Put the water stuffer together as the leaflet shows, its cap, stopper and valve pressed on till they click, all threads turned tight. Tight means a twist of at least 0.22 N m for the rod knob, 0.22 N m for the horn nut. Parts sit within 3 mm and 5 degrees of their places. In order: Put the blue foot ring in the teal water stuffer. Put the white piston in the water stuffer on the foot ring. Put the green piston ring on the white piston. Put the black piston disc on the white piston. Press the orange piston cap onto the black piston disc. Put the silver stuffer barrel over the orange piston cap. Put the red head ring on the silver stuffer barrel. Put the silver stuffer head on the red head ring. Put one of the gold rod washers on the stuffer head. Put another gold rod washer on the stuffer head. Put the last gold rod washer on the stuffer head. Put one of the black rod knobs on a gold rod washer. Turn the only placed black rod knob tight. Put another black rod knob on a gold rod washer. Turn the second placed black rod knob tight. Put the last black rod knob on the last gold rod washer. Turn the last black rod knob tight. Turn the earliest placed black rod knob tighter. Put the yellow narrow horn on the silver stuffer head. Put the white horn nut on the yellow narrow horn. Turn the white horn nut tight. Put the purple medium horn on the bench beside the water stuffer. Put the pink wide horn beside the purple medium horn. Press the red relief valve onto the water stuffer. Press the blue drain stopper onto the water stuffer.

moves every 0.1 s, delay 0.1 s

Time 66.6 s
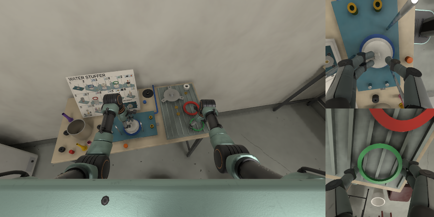C557 R559704350500600500588500548093t500445646i512555647m488554647e559617275 L446685344515599497499497400024t500521645i512480646m488480647e438621266 E500557

R500484498i500491501 L502459498501500507500
R499470497500501500500 L502456498501500508500
R498458495500502500500 L501462498501500507500
R497451494500502500500 L500474499501500505500
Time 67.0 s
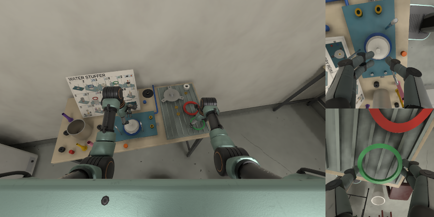C557 R558697349500600500588500547092t500445645i512555647m488554647e558619272 L446670343505600499500499400024t500521645i512480646m488480647e443621265 E500557

R496448494500503500500 L500484499501500503500
R496449494499503500500 L500492499
R496450495499502500500
R496452495499502500500 L500498500
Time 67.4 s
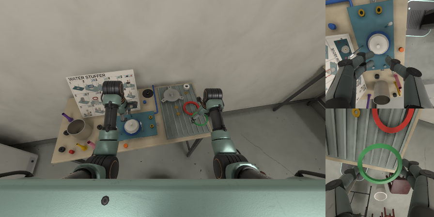C557 R557673347500600500590500544092t500445645i512555647m488554647e557621267 L446662343500600500500500400024t500521645i512480646m488480647e446621265 E500557

R498461495
R499472496
R499484498500501500500
R499491499
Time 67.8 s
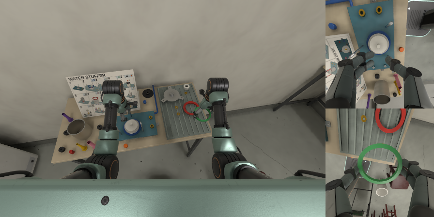C557 R556659345500600500591500542092t500445645i512555647m488554647e556620268 L446662344500600500500500400024t500521645i512480646m488480647e446621266 E500557

hold
R500498499
hold
hold
hold
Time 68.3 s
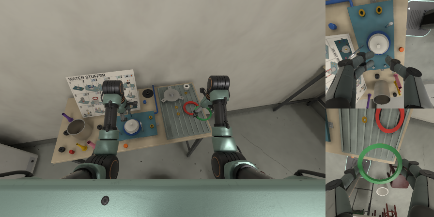C557 R556657345500600500591500541092t500445645i512555647m488554647e556620269 L446662343500600500500500400024t500521645i512480646m488480647e446621266 E500557

hold
L499499499
L499500499
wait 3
B501501502
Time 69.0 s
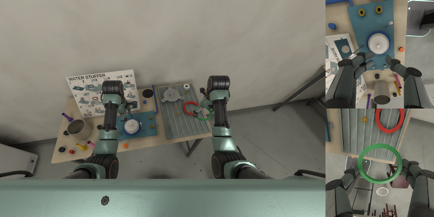C557 R556657345500600500591500541092t500445645i512555647m488554647e556620269 L446662344500600500500500400024t500521645i512480646m488480647e446621265 E500557

B504502510
L499499499 B508505520
B512508531
B516511541
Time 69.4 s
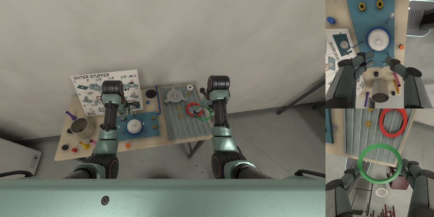C557 R555657346500600500591500541092t500445645i512555647m488554647e556620268 L445662344500600500500500400024t500521645i512480646m488480647e446621266 E500557

B520513551
B523515558
B525516565
B528518571
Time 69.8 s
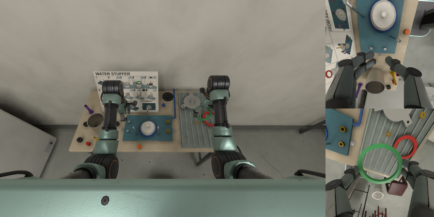C557 R556657346500600500591500541092t500445645i512555647m488554647e556620269 L445662344500600500500500400024t500521645i512480646m488480647e445621265 E500557

B529520576
B530521578
B530522580
B530521579
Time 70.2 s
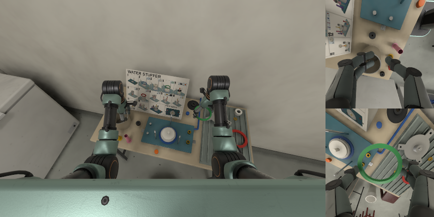C557 R556657345500600500591500541092t500445645i512555647m488554647e558620265 L445662343500600500500500400024t500521645i512480646m488480647e447621265 E500557

B530521578
B528519574
B526518569
B524516563
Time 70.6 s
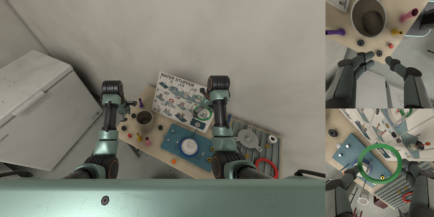C557 R556657345500600500591500541092t500445645i512555647m488554647e558620265 L446662343500600500500500400024t500521645i512480646m488480647e448621265 E500557

B522514556
B519512548
B515510537
R501499498 B511507528
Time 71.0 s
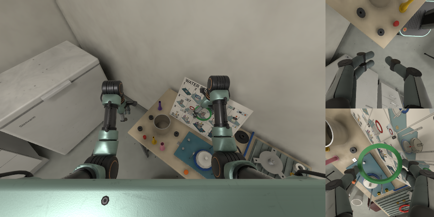C557 R556657345500600500591500541092t500445645i512555647m488554647e558620266 L446662343501600500500500400024t500521645i512480646m488480647e447621264 E500557

B506504517
hold
hold
hold
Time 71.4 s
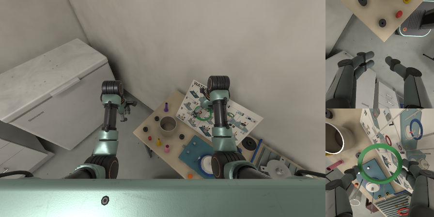C557 R556657345500600500591500541092t500445645i512555647m488554647e557620268 L446662343501600500500500400024t500521645i512480646m488480647e446621265 E500557

hold
hold
hold
hold
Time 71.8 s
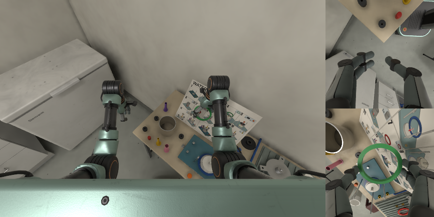C557 R556657345500600500591500541092t500445645i512555647m488554647e556620269 L446662344500600500500500400024t500521645i512480646m488480647e445621266 E500557

hold
hold
R501514496
R501527490
